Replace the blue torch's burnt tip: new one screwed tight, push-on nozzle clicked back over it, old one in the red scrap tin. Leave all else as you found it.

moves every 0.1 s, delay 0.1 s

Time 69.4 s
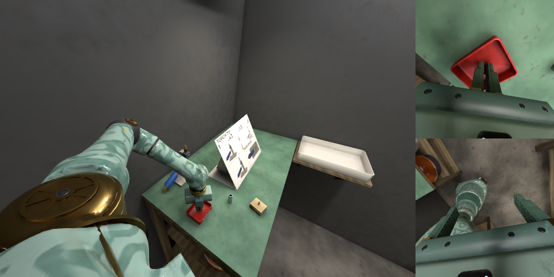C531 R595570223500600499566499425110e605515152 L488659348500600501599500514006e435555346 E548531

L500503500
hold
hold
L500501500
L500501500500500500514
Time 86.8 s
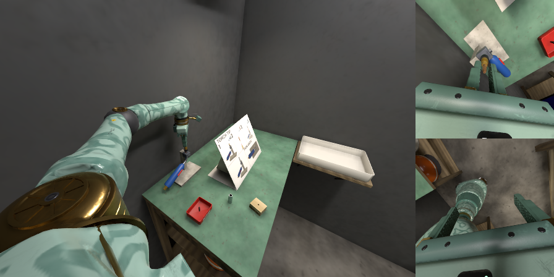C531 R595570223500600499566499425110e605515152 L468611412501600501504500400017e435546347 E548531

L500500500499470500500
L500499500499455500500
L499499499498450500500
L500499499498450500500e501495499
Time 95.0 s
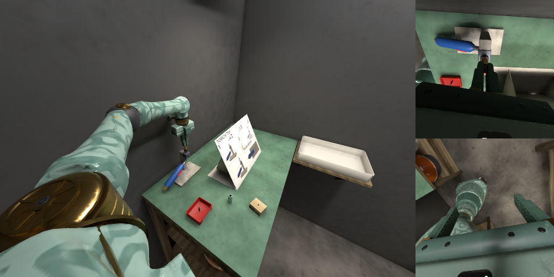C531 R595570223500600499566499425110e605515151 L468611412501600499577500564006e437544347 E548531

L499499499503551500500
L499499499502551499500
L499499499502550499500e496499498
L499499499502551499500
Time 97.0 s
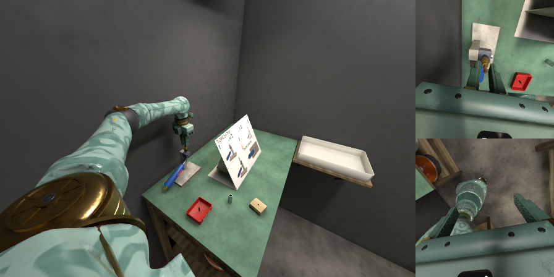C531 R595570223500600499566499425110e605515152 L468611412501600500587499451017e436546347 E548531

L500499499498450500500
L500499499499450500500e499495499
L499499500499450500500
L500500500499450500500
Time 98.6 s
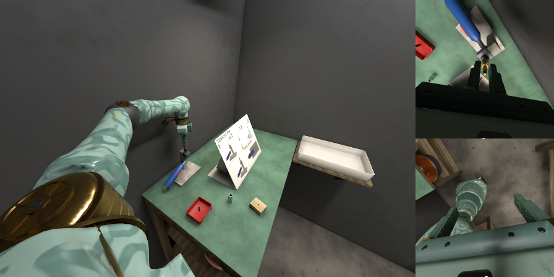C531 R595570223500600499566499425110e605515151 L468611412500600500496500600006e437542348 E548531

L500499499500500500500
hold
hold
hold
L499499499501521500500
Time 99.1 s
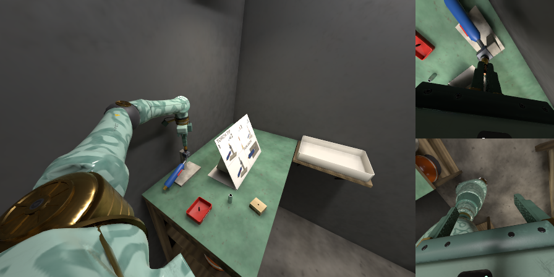C531 R595570223500600499566499425110e605515151 L468611412500600500496500600006e437542348 E548531

L499499499501541500500
L499499499501550500500
L500499499502550500500e499500500
L499499499502550500500
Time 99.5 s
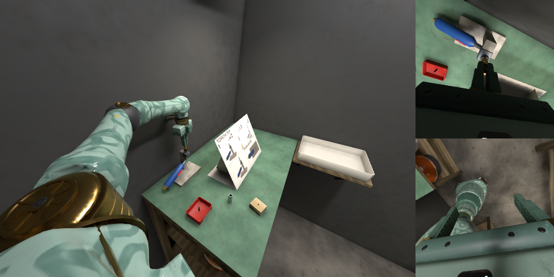C531 R595570223500600499566499425110e605515151 L468611412500600500557500582006e437543347 E548531

L499499499502551500500
L499499499502551499500
L499499499502551499500
L499499499502550499500
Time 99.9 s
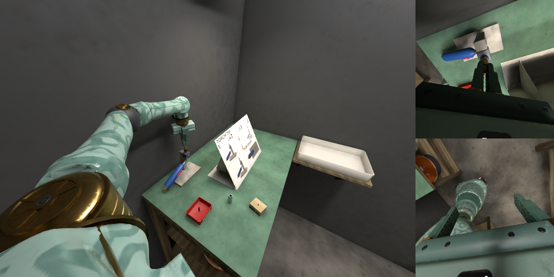C531 R595570223500600499566499425110e605515151 L468611412500600500597500522006e437545347 E548531

L499499499502550499500
L499499499502551499500
L499499499502551499500e496499498
L499499499502551499500
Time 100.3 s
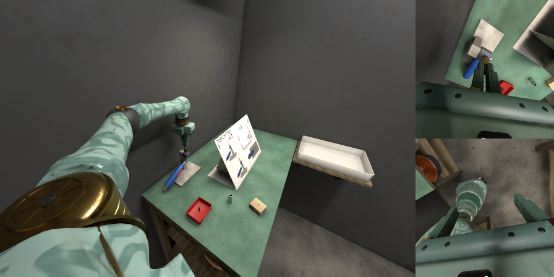C531 R595570223500600499566499425110e605515151 L468611412500600500588500452006e436546347 E548531

L498499499501551499500
L498498499501551500500
L498498499501549500500
L498498499501542499500
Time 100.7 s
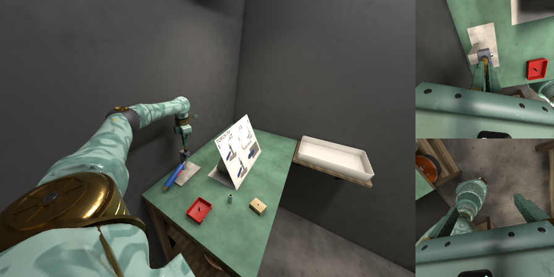C531 R595570223500600499566499425110e605515151 L468611412501600500541500409006e436546347 E548531

L498498499501531499511
L498498499501518500500
L498498499500507500500
hold
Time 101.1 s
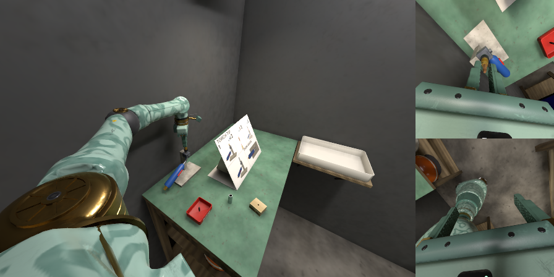C531 R595570223500600499566499425110e605515152 L468611412501600500504500400017e436547347 E548531

L500500500500497500500
L500500500500479500500
L500500500499461500500e500494499
L500500500499452500500
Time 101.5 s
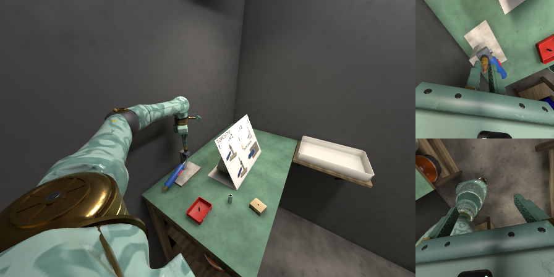C531 R595570223500600499566499425110e605515152 L468611412501600500532500405017e436546347 E548531

L500499500499450500500
L500499499498450500500
L500499500498450499500
L500500500499449499500
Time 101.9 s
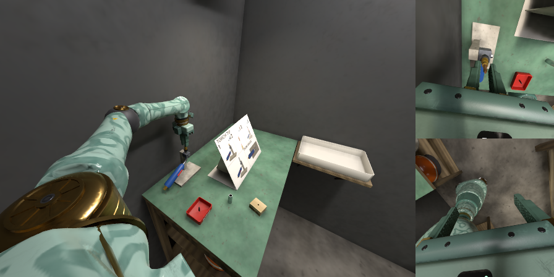C531 R595570223500600499566499425110e605515152 L468611412501600500582499443017e436545347 E548531

L500500499499450500500
L500499499498450500500
L500499500498450500500
L500500500499450500500e500495499
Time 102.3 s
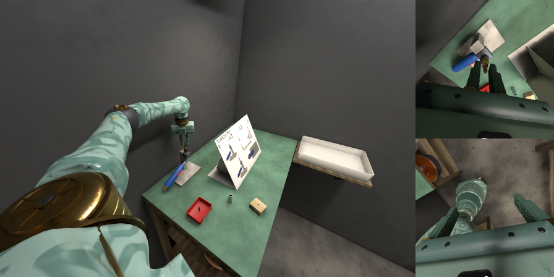C531 R595570223500600499566499425110e605515152 L468611412501600500598500522017e436545348 E548531

L500500499499450500500
L500499499499450499500
L499500500499450499500
L499500500498450500500
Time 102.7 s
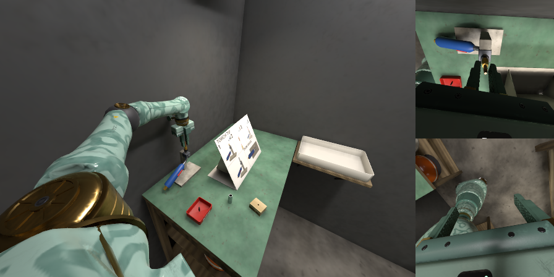C531 R595570223500600499566499425110e605515152 L468611412501600500565499576017e436544348 E548531

L500499500498451500500
L501499500499458500500
L500500499500469500500e499495500
L500500499500483500500
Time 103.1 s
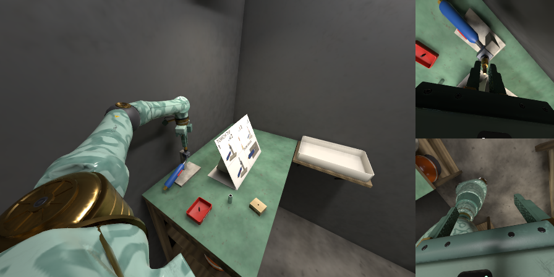C531 R595570223500600499566499425110e605515152 L468611412501600500506500600017e437543348 E548531

L499499500500494500500
hold
L500499500500500500483
hold
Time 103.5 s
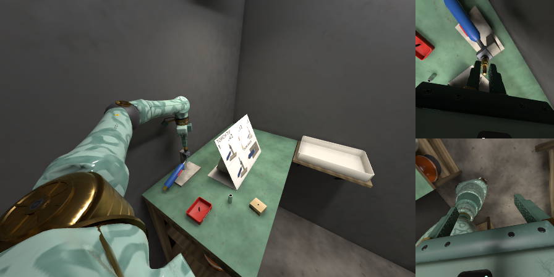C531 R595570223500600499566499425110e605515151 L468611412500600500496500600006e437542348 E548531

hold
hold
L500500499500504500500
L500500499500521500500
L500500499501539500500
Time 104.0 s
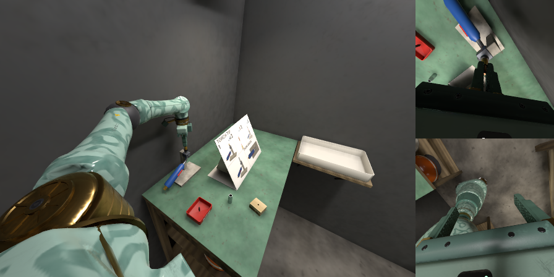C531 R595570223500600499566499425110e605515151 L468611412500600500501500600006e437542348 E548531

L500499499501548500500
L500499499502550500500
L500499499502551500500
L500499499502551500500
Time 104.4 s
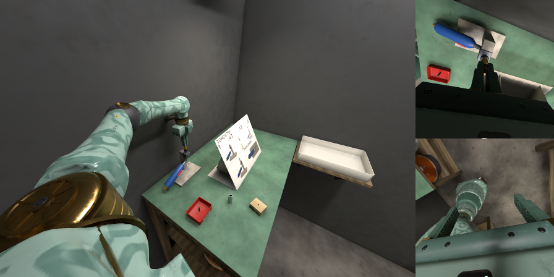C531 R595570223500600499566499425110e605515151 L468611412500600500565500576006e437544347 E548531

L500499498502550500500
L500499498502551499500e496500498
L499499498502551499500
L499499498502550499500
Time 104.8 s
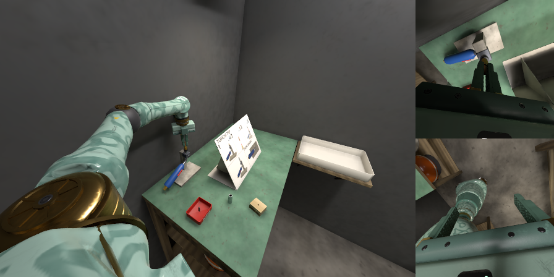C531 R595570223500600499566499425110e605515151 L468611412500600500597500522006e437545347 E548531

L499499498502551499500
L499499498501551499500
L499499498501551499500
L498499498501550499500
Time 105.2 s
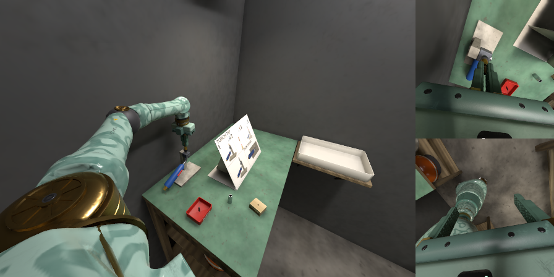C531 R595570223500600499566499425110e605515151 L468612412500600500582500443006e436546347 E548531

L498499498502550500500e497499500
L498499498501548500500
L498499499501542500500
L497499499501532500511
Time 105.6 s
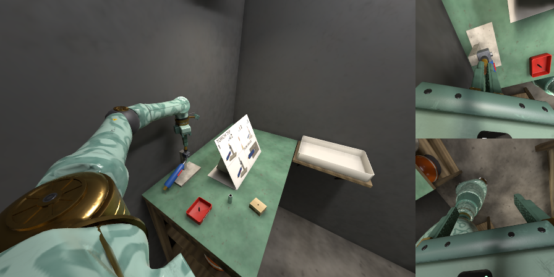C531 R595570223500600499566499425110e605515151 L468611412501600500533500406006e436546347 E548531

L497499499501517500500
L499499499500506500500
hold
L500500500500497500500
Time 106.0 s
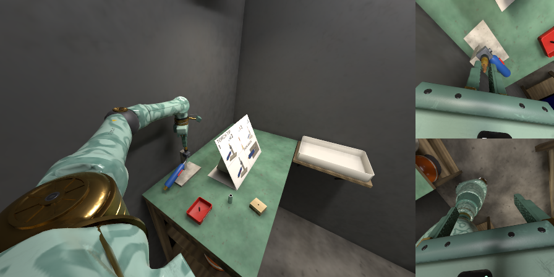C531 R595570223500600499566499425110e605515152 L468611412501600500504500400017e436547347 E548531

L500499500500480500500
L499499500499461500500
L499500500498452499500
L500500500498449499500
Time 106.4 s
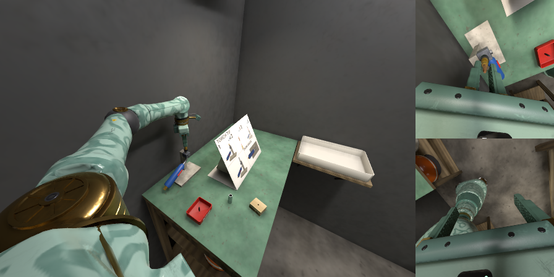C531 R595570223500600499566499425110e605515152 L468611412501600500531500405017e436546347 E548531

L500500499499449500500e500495501
L500499499499450500500
L500499499499451500500
L500500500498450500500
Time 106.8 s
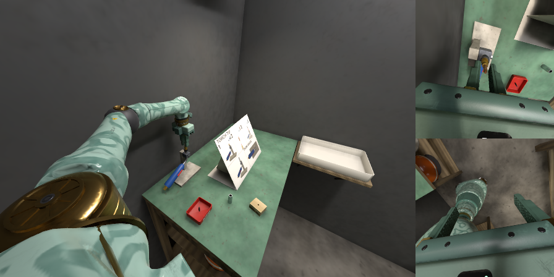C531 R595570223500600499566499425110e605515152 L468611412501600501587500451017e436545347 E548531

L500500500498450499500
L500499500499450499500
L500499499499450500500
L500499499498450500500e502494500
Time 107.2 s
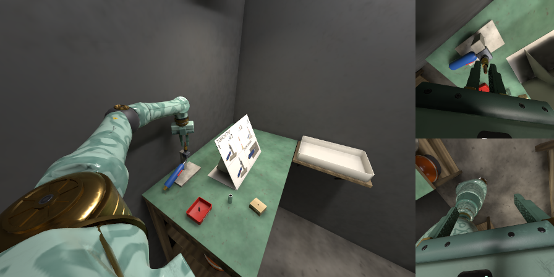C531 R595570223500600499566499425110e605515151 L468611412501600500598499521017e436545347 E548531

L500500500498450500500
L500499500499450500500
L500500500499449500500
L499499500499451499500
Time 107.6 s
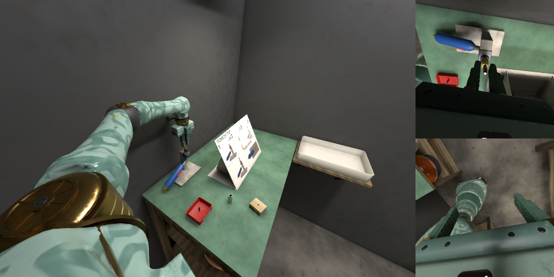C531 R595570223500600499566499425110e605515152 L468611412500600500550500586017e437543348 E548531

L500500499499459499500
L499500499499469500500
L500500500499482500500
L500499500
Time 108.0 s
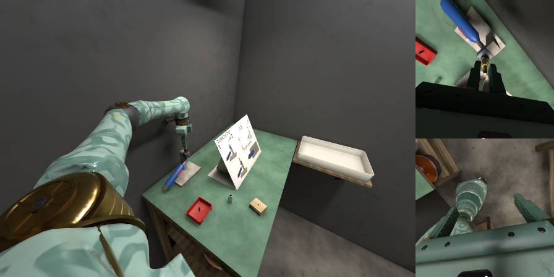C531 R595570223500600499566499425110e605515152 L468611412501600500498500600017e437543348 E548531

hold
L499499499500501500483
hold
hold
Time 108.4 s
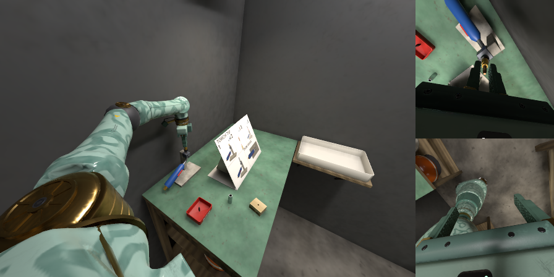C531 R595570223500600499566499425110e605515152 L468611412501600500496500600007e437543348 E548531

hold
hold
hold
L500500499501520500500
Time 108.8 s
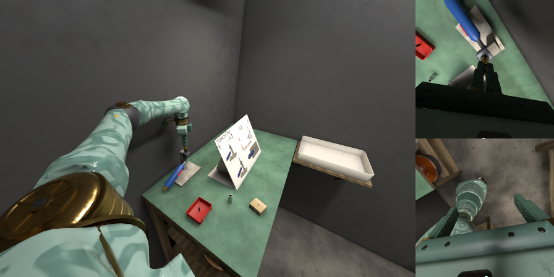C531 R595570223500600499566499425110e605515151 L468611412501600500496500600006e437543348 E548531

L500500499502540500500
L500499499502550501500
L500499499502551501500e500500501
L500499499502551500500
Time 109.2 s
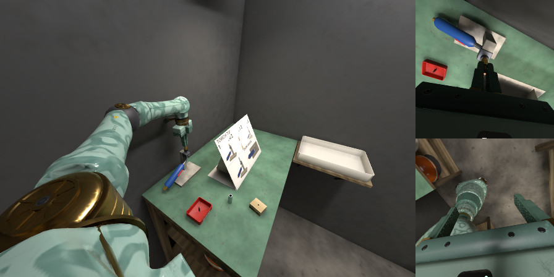C531 R595570223500600499566499425110e605515151 L468611412501600500549500587006e436544347 E548531

L500499499502551500500
L500499498502551500500
L499499498502551499500
L499499498502551499500
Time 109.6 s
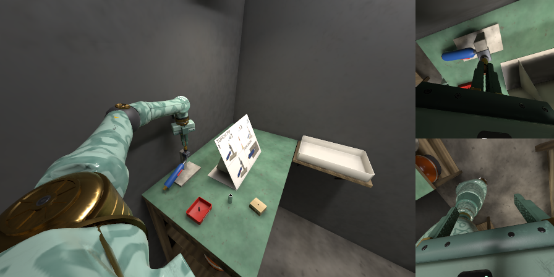C531 R595570223500600499566499425110e605515151 L468611412500600500597500523006e436544347 E548531

L499499498502551499500e497499499
L499499498502552499500
L499499498502550499500
L499499498501551499500
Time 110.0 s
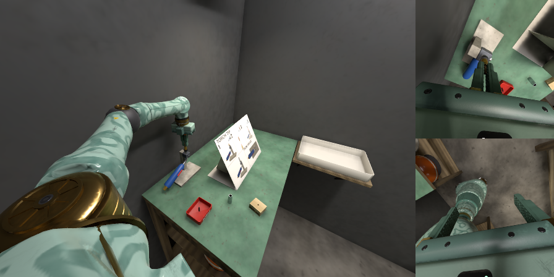C531 R595570223500600499566499425110e605515151 L468611412501600501588500452006e436545347 E548531

L498499498501551500500
L498499498501551500500
L498499499501550500500
L498499499501542500500
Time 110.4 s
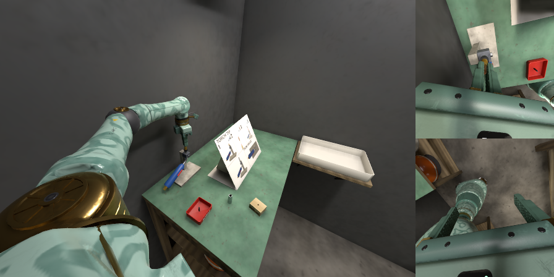C531 R595570223500600499566499425110e605515151 L468611412501600500534500406006e436547347 E548531

L497499499501532500511
L497499499501518500500
hold
hold
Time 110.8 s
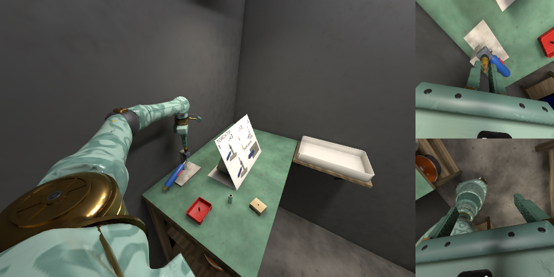C531 R595570223500600499566499425110e605515152 L468611412501600500504500400017e436547347 E548531

L501499500500496500500
L500499500499480500500
L500499500499462499500e500494500
L500500500499452499500
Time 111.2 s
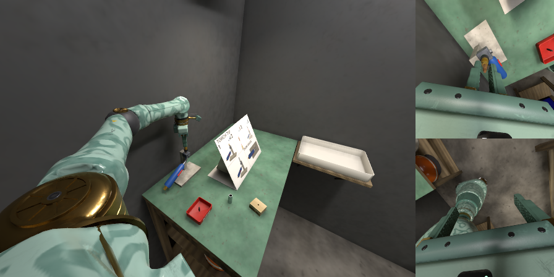C531 R595570223500600499566499425110e605515151 L468611412501600500523500403017e436547347 E548531

L500500499498450500500
L499500499498449500500
L500499500499449500500
L500499500499450500500
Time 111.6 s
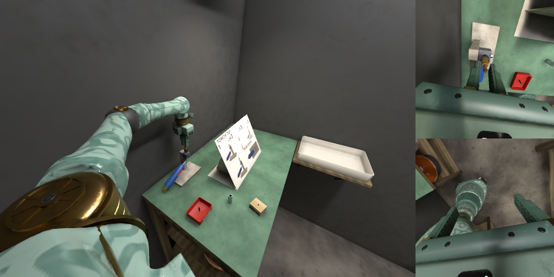C531 R595570223500600499566499425110e605515152 L468611412501600501587500451017e436546347 E548531

L500500500498450500500
L499500500498450499500
L500500499499450499500
L500499499499450500500e499494499
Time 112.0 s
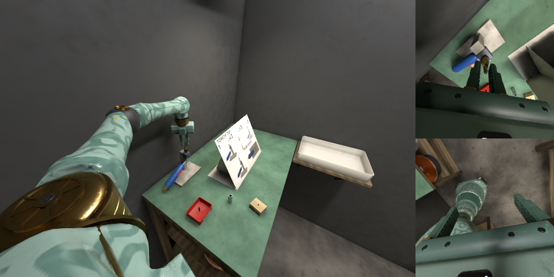C531 R595570223500600499566499425110e605515152 L468611412501600500599499512017e436545348 E548531

L500499499498449500500
L500499500498449500500
L500500500499450500500
L500500500499450500500
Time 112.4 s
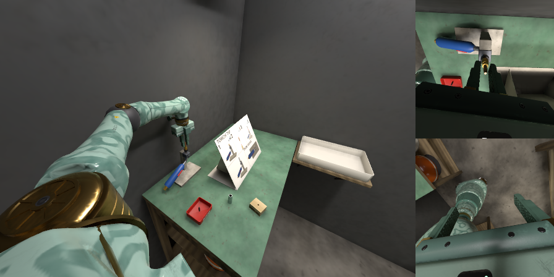C531 R595570223500600499566499425110e605515152 L468611412500600500565500576017e437544348 E548531

L500499499499451499500
L500499499499458499500
L500500500499468500500
L500500500499483500500
